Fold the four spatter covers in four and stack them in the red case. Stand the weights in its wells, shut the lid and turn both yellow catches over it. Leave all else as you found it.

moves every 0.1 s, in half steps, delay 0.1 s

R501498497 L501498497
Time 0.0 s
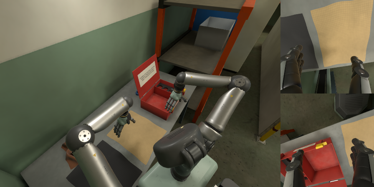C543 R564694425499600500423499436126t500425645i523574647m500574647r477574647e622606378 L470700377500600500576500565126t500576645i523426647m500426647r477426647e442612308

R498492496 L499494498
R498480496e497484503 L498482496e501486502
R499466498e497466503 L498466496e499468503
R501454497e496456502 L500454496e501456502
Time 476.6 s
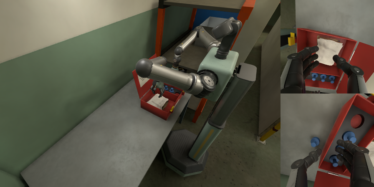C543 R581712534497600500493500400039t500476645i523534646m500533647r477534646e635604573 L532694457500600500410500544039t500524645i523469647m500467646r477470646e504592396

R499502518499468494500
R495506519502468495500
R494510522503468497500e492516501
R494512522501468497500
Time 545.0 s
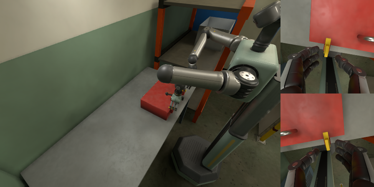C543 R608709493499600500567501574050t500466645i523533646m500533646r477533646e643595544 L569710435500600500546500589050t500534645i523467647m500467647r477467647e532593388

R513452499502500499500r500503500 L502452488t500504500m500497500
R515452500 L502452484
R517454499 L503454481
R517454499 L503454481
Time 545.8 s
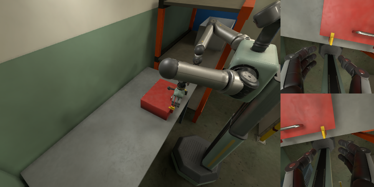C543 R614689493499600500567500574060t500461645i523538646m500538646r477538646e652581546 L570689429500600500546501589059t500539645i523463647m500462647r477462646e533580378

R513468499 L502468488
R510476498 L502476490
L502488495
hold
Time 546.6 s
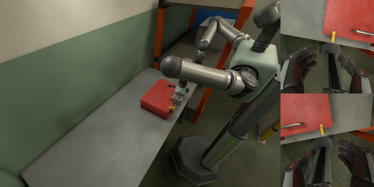C543 R616683493500600500567500574060t500461645i523538646m500538646r477538646e654578546 L570683427500600499546501589059t500539645i523463647m500462647r477462646e533576374

hold
hold
hold
hold
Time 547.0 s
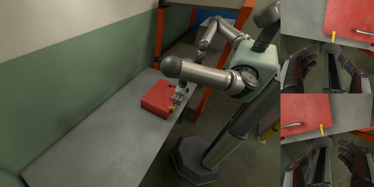C543 R616683493499600500567500574060t500461645i523538646m500538646r477538646e654578546 L570683427500600499546501589059t500539645i523463647m500462647r477462646e533576374

hold
hold
hold
hold
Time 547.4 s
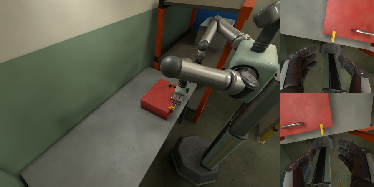C543 R616683493499600500567500574060t500461645i523538646m500538646r477538646e654578546 L570683427500600499546501589059t500539645i523463647m500462647r477462646e533576374

done
